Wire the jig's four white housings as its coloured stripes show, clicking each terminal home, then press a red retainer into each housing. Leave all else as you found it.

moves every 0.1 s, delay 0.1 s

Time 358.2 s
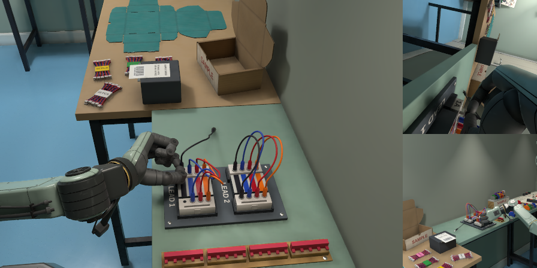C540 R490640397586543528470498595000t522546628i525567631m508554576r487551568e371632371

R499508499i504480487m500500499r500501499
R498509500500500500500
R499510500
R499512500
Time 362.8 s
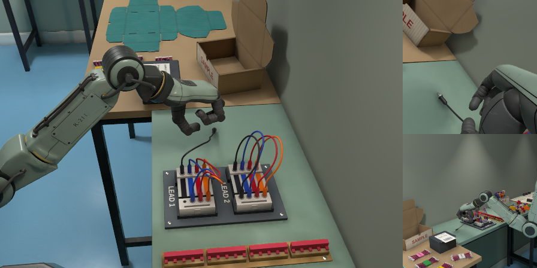C540 R502636427525597497587479545006t522538629i524575631m508552590r487548579e396630378

R507503512506516508500
R507505512506516507500
R506507512506516507500
R506509510506515507500
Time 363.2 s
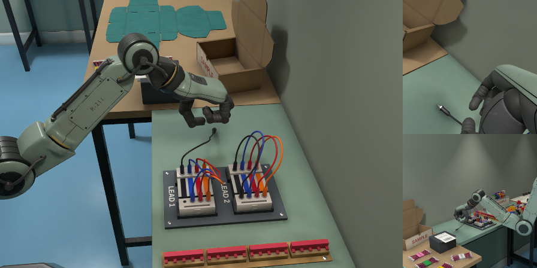C540 R505638433513599502597487520006t522538629i524575631m508552590r487548579e404627384

R505511508506515507500
R504513506505514506500
R502512503503510504500
R501508501502506503500
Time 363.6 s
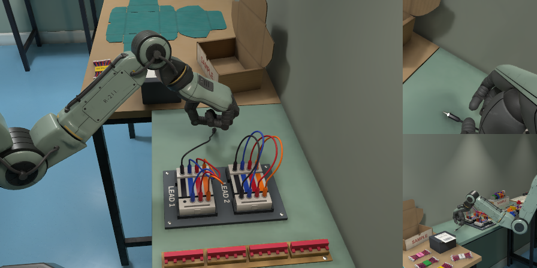C540 R506643437503600509600497496006t522538629i524575631m508552590r487548579e409625388

R500504500501503501500
R500501500
hold
hold
